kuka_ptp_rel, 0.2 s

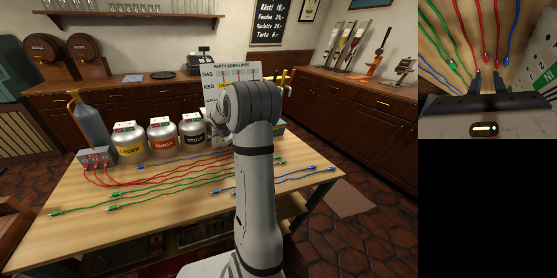R joints 5 24 104 -37 54 105, 575 -160 882, 2 -50 -87, 100 4 0, 27. Torso joints 350. Base. Camera 8 128 1397, 78 -20 -60, -24 -97 0

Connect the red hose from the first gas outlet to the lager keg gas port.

PTP_REL {A1 0.43, A2 0.72, A3 0.46, A4 -0.60, A5 -1.15, A6 0.58}
GRIP(27.3)
